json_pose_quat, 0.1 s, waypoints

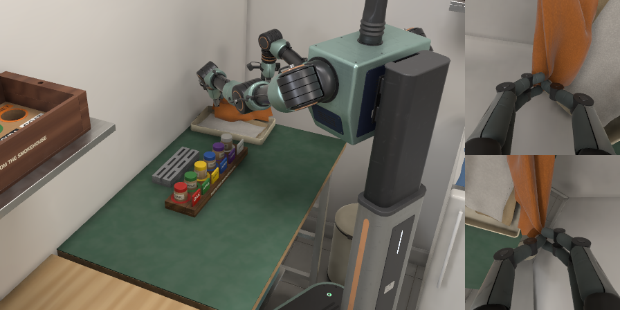R 651 -174 120, 12 -7 -99, 82 -55 14, 0, tips 0 -3 142, 12 7 146, -12 4 144. L 755 -15 99, 43 -52 -74, -58 47 -67, 0, tips 0 7 142, 12 -4 145, -12 -6 144. Base. Camera -840 1192 1106, 66 -53 -54, -62 -79 2
{"right": {"position": [0.651, -0.174, 0.120], "rotation": [0.059, 0.880, 0.469, 0.034], "gripper": 0.000, "thumb": [0.000, -0.003, 0.142], "index": [0.012, 0.007, 0.146], "middle": [-0.012, 0.004, 0.144]}, "left": {"position": [0.755, -0.015, 0.099], "rotation": [0.099, -0.378, 0.853, -0.347], "gripper": 0.000, "thumb": [0.000, 0.007, 0.142], "index": [0.012, -0.004, 0.145], "middle": [-0.012, -0.006, 0.144]}, "base": [0.000, 0.000, 0.000]}

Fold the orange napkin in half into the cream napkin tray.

{"right": {"position": [0.651, -0.174, 0.117], "rotation": [0.059, 0.883, 0.466, 0.031], "thumb": [0.000, 0.011, 0.133], "index": [0.012, -0.008, 0.138], "middle": [-0.012, -0.007, 0.138]}, "left": {"position": [0.755, -0.014, 0.099], "rotation": [0.103, -0.372, 0.856, -0.344], "thumb": [0.000, -0.008, 0.134], "index": [0.012, 0.010, 0.138], "middle": [-0.012, 0.005, 0.139]}, "base": [0.001, 0.000, -0.001]}
